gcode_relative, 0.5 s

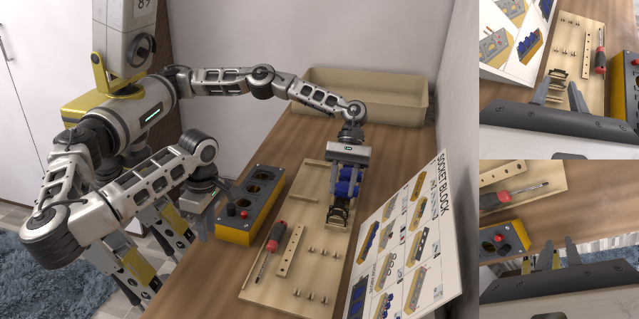R 365 -242 132, 0 0 -100, -7 -100 0, 24. L 619 35 103, -2 -68 -73, -100 3 0, 36. Base. Camera 675 -836 707, -31 80 -51, 94 34 -4

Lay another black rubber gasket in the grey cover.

T2 G91 G1 X0.1 Y-0.1 Z-22.2
